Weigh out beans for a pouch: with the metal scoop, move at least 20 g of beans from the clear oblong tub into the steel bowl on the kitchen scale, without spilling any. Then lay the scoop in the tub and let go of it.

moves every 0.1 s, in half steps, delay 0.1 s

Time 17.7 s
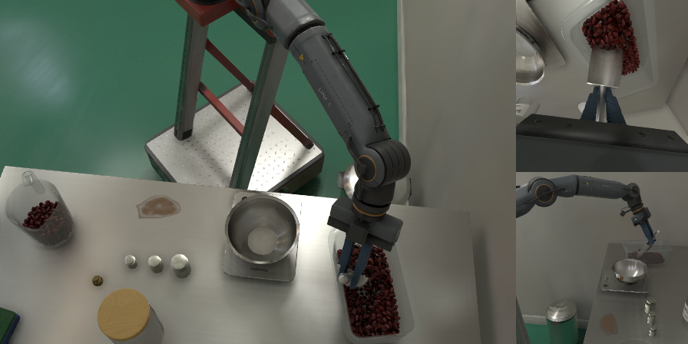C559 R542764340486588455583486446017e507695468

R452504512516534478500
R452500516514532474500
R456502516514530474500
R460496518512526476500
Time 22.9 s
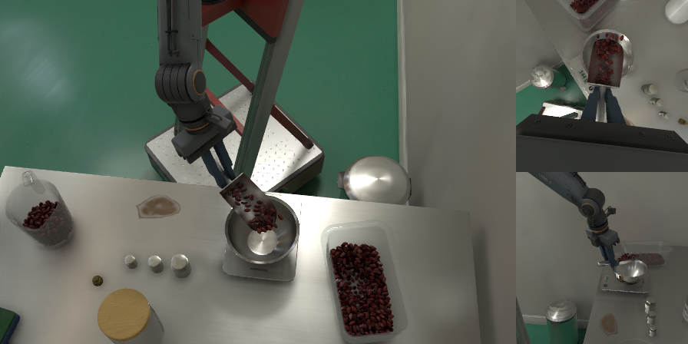C559 R480763398525594475426502433017e464643506

hold
hold
hold
hold
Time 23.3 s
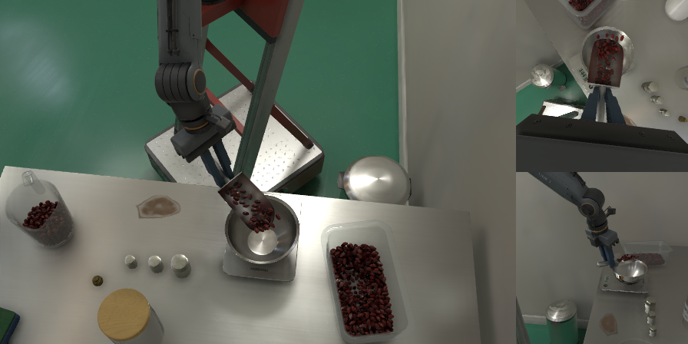C559 R480764399524594476425502434017e464642506

hold
hold
hold
hold
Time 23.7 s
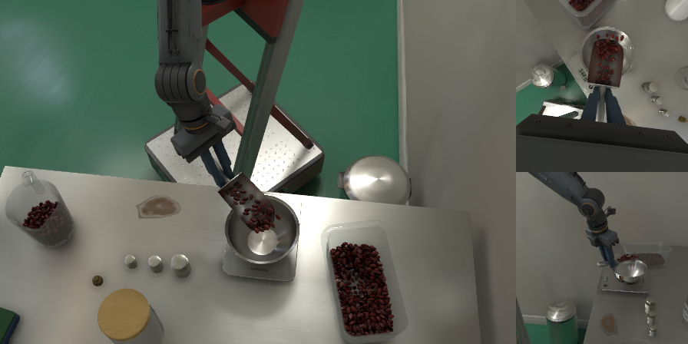C559 R480764399524594476425502434017e464642506

hold
hold
hold
R500500502504502500500
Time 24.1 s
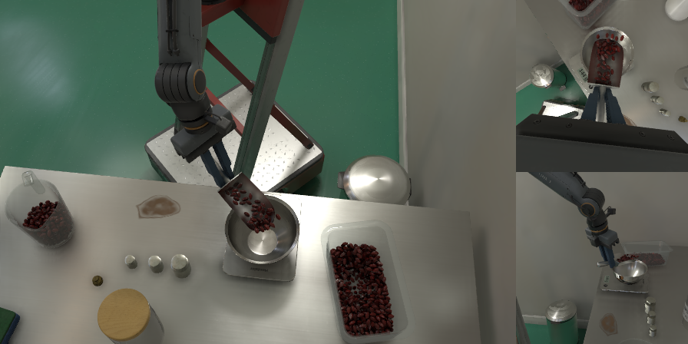C559 R480764399524594476425502434017e464642506

R502498504510504500500
R508498504520506500500
R512498506528508500500
R514498506534512500500
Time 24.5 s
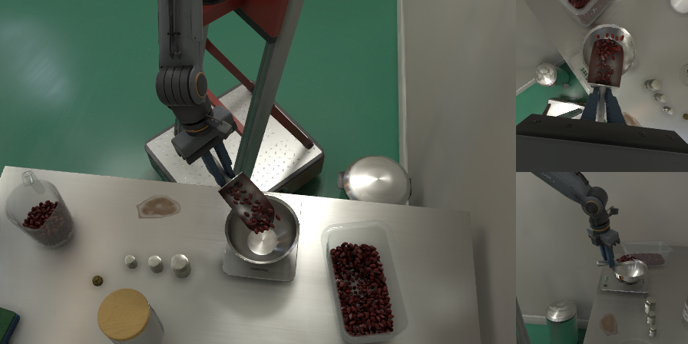C559 R481763399523596483424507436017e465644504

R516496506538516498500
R516498506538516496500
R516498504538518492500
R516496504534518484500
